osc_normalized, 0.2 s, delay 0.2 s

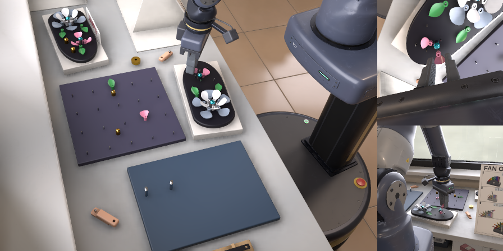R 433 -101 73, 3 -2 -100, 70 71 1, 20. Base. Camera 863 580 815, -35 -53 -77, -88 47 7

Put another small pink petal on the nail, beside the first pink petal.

[0.004, 0.001, -0.028, 0.000, 0.000, 0.000, 0.99, 0.000, 0.000, 0.000]
